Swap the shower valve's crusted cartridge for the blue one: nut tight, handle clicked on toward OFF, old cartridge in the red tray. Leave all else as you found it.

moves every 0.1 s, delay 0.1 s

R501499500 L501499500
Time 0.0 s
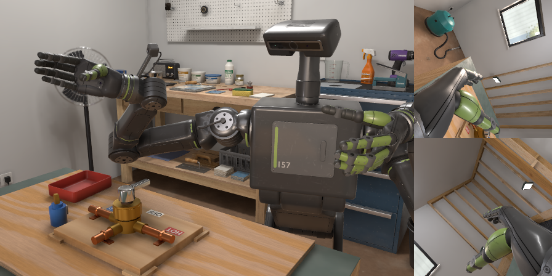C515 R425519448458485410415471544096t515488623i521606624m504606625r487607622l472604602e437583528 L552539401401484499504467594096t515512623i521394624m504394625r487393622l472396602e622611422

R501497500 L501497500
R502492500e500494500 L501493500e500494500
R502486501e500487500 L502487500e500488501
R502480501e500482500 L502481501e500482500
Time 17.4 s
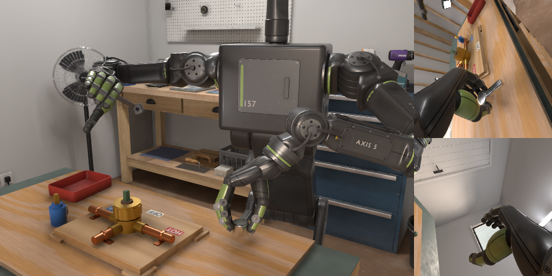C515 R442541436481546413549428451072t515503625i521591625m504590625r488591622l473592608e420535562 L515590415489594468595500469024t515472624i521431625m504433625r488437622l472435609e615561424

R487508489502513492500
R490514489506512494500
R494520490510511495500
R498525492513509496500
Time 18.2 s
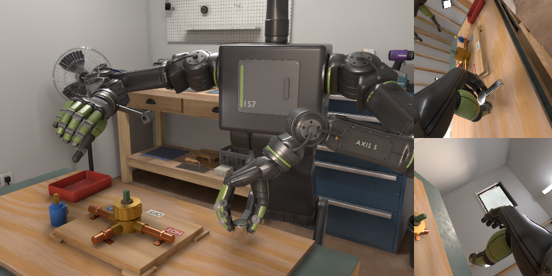C515 R436558429465569437523441423072t515503625i521591625m504590625r488591622l473592608e418540549 L515590415489594468595500469025t516472624i521432625m504433625r488437622l472435609e615561424

R516525502520498499500e498495477
R517521502520499497500e498494475
R517516501518500495500e498492476
R517509499516501492500e499490475
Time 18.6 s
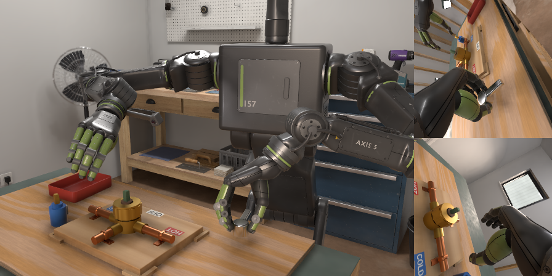C515 R442571430468586461522467408072t515503625i521591625m504590625r488591622l473592608e417538539 L515590415489594468595500469025t516472624i521432625m504433625r488437622l472435609e615561424

R517503496514503490500e500490474
R517497494512505489500e502489472
R517493493510506489500e502487475
R516490492509507489500e503487476
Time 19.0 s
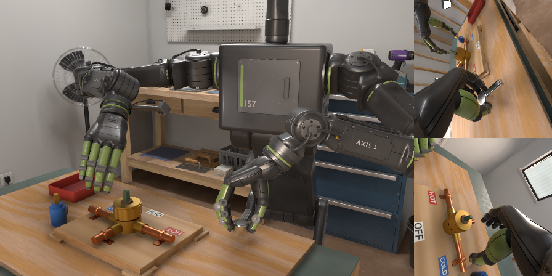C515 R450573429481597484514487402072t515503625i521591625m504590625r488591622l473592608e417532525 L515590415489594468595500469025t516472624i521431625m504433625r488437622l472435609e615561424

R515488493507507490500e503486479
R514488493506507491500e503488481
R511489495505506493500e504491484 Le500501500
R509489496503505495500e503492489
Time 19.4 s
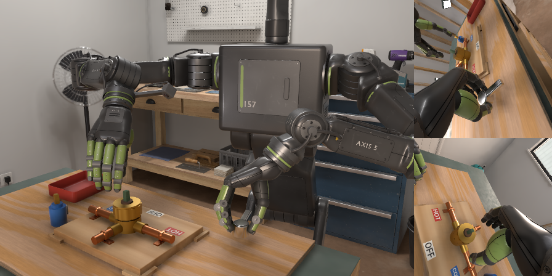C515 R457569426495600496502496400072t515503625i521591625m504590625r488591622l473592608e419527517 L515590415489594468595500469025t516472624i521432625m504433625r488437622l472435609e615561424

R507493498503503496500e503493491
R504495499502502497500
hold
hold
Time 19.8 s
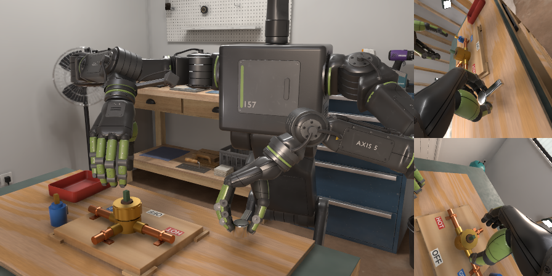C515 R459567425500600500498500400072t515503625i521591625m504590625r488591622l473592608e419525515 L515590415489594468595500469025t516472624i521432625m504433625r488437622l472435609e615562424

R501499501
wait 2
R501499500500505501500
R501500500500513500500
R502501499499524500500
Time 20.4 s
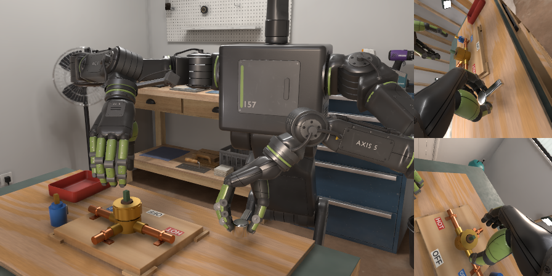C515 R459567425500600500491500400072t515503625i521591625m504590625r488591622l473592608e420525513 L515590415489594468595500469025t516472624i521431625m504433625r488437622l472435609e615562424

R503502499500535500500
R503503498500541500500
R503503498500544501500e518496462
R502503499500546501500 L501499500
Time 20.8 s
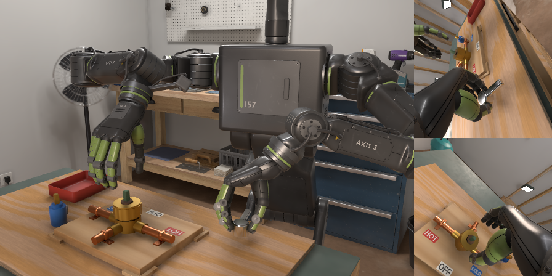C515 R460568424500600500448500414072t515503625i521591625m504590625r488591622l473592608e423524505 L515590415489594468595500469025t516472624i521431625m504433625r488437622l472435609e615562424

R500503499499546500500e524493463
R500504499500546500500e526481466
R500502500501545500500e530469468
R500502500500546500500e532465472
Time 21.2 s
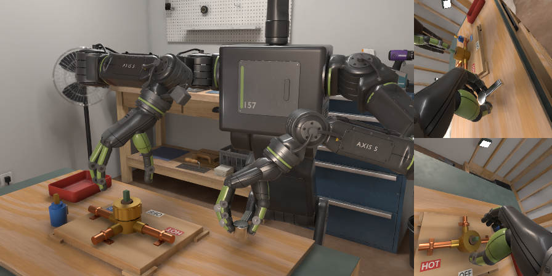C515 R460570423500600500403500476072t515503625i521591625m504590625r488591622l473592608e436516486 L515589415489594468595500469025t516472624i521431625m504433625r488437622l472435609e615561424

R499504500500546500500e534470475
R499504500500545500500e534476478
R498506501500544500500e532484480
R499510501499537500500e523498484
